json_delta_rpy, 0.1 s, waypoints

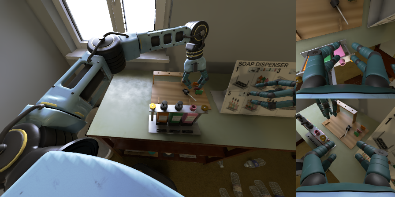R 540 -230 250, 30 70 -64, 91 -41 -2, 50, tips 19 -33 131, 19 33 131, -19 33 131, -19 -33 131. L 553 -9 201, -4 -34 -94, 22 -92 32, 27, tips 18 22 131, 19 -22 131, -19 -22 131, -19 22 131. Base. Camera 123 32 534, 57 28 -77, 44 -90 0

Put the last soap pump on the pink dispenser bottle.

{"right": {"position": {"x": 0.1, "y": 0.1, "z": -0.1}, "rotation": {"roll": -0.1, "pitch": 0.0, "yaw": 0.3}, "thumb": {"thumb_x": 0.0, "thumb_y": 0.4, "thumb_z": -0.5}, "index": {"index_x": 0.0, "index_y": 0.5, "index_z": -0.4}, "middle": {"middle_x": 0.0, "middle_y": 0.1, "middle_z": -0.1}, "ring": {"ring_x": 0.0, "ring_y": -0.1, "ring_z": -0.1}}, "left": {"position": {"x": 36.9, "y": -8.9, "z": -65.7}, "rotation": {"roll": -6.1, "pitch": 0.0, "yaw": 22.0}, "thumb": {"thumb_x": -0.2, "thumb_y": 0.4, "thumb_z": -0.1}, "index": {"index_x": 0.0, "index_y": -0.9, "index_z": 0.0}, "ring": {"ring_x": 0.0, "ring_y": 0.0, "ring_z": 0.1}}}
